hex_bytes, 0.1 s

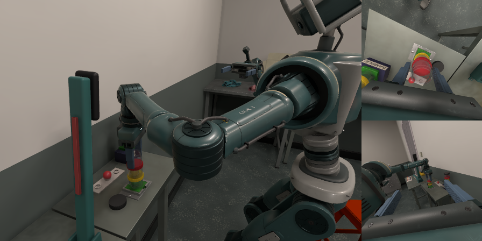R 248 138 932, -65 7 -75, -76 1 65, 110. L -133 364 557, 0 100 0, -16 0 -99, 57. Base. Camera 1301, 1 38 93, 100 -4 0

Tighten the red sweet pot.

8008008008008008000008038037FC8027FF5A87BE800800800
